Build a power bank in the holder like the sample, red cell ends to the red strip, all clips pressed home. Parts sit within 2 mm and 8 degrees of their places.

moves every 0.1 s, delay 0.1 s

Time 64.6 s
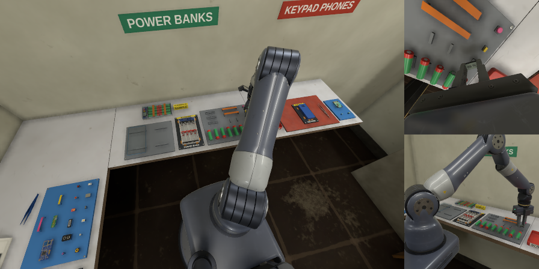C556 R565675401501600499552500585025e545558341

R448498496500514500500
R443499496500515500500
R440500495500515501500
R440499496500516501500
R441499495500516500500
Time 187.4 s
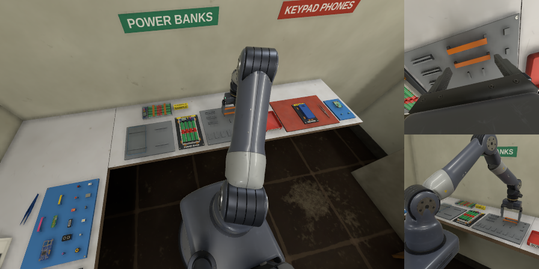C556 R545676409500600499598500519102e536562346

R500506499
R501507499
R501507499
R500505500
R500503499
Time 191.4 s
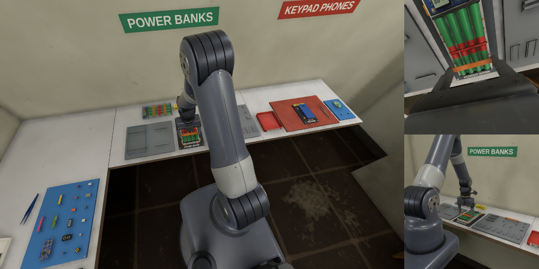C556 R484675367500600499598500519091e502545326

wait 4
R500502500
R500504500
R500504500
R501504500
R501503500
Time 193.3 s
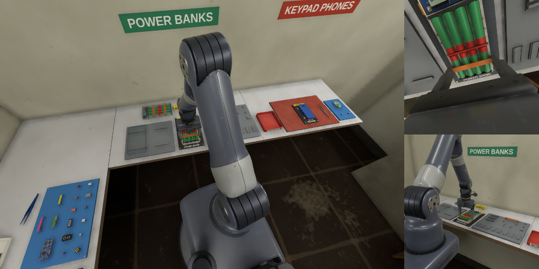C556 R484678367500600499598500519091e501546328

hold
R500503500
R500505500
R501508500
R501512499
R501514499
R501515500
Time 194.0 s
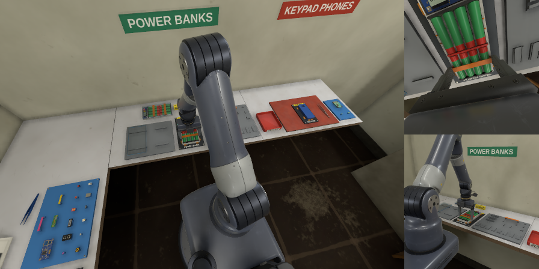C556 R484679367500600499598500519091e501547329

hold
hold
R501510499
R501506499
R501502499
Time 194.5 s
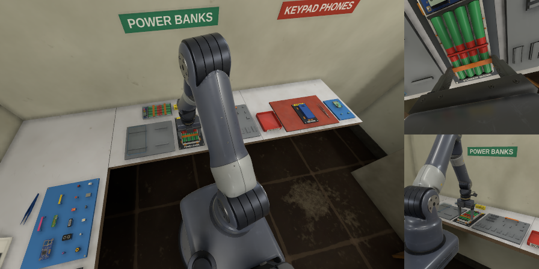C556 R484679367500600499598500519091e501547329

R501498500
R501497500
hold
hold
R501497500500500500510
R501497500500500500507
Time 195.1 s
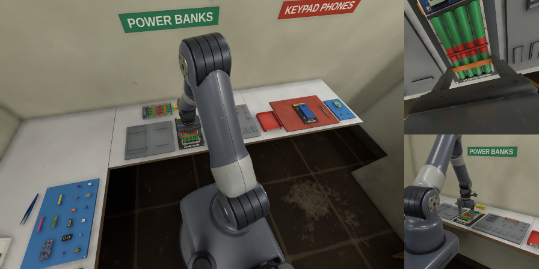C556 R484679367501600499598500519091e501546328

R501498499
hold
R501498499
R501493499
R503489502
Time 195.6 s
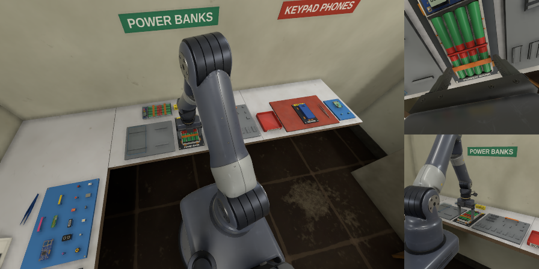C556 R484677367501600499598500519098e502545327

R508487506
R518488515500500500504
R530494526
R541499536
R548500541
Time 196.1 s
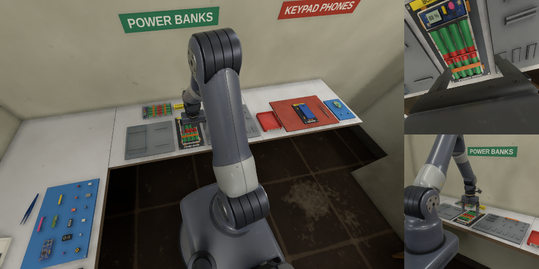C556 R494672376501600499598500519102e510545330

R552500545
R552500546
R551500545
R551500544
R551500544501500500500
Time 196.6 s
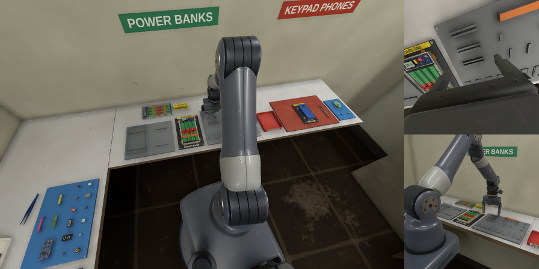C556 R522673400500600498598500519102e525556342

R547500542
R539502535
R528506524
R516506514
R507504505
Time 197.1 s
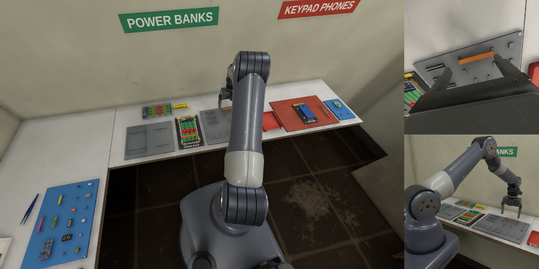C556 R543675418500600498598500519102e535568350

R501502501
hold
hold
hold
hold
hold
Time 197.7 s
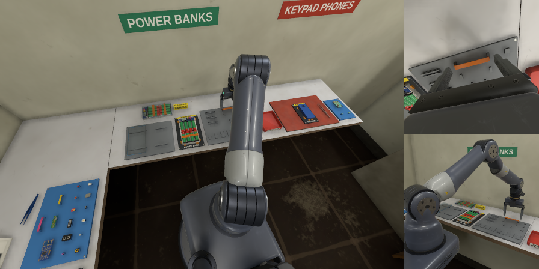C556 R544676419500600499598500519102e535569350

hold
R499499498
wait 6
R500501498
R500502497
R500504497
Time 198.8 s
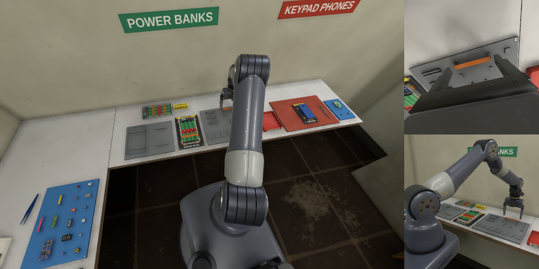C556 R543676419500600499598500519102e535569350

R500505498500501500500
R500506498
R500506499
R500504499
R500502499
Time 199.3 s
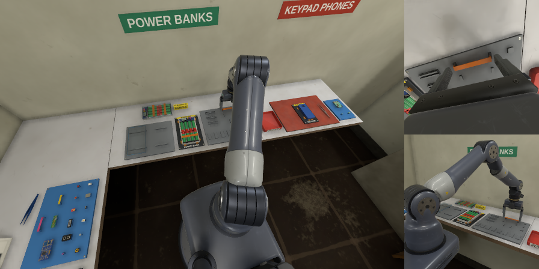C556 R543679418500600499598500518102e535570351

R500501499
hold
R501500499500500500480
hold
R500499499
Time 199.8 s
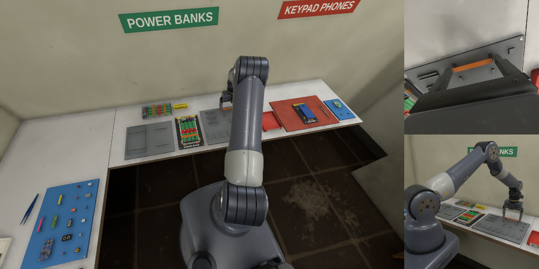C556 R543680418500600499598500518099e535571351

hold
hold
hold
R500495499
R500490498
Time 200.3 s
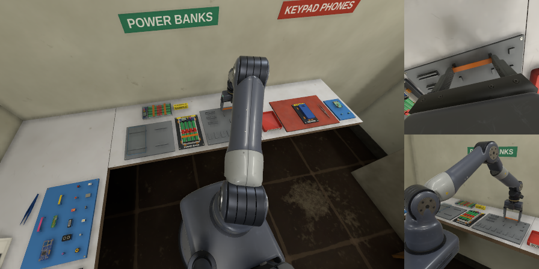C556 R543680418500600499598500518091e535571351

R495486496
R488484493
R475488486
R463495479
R453499473
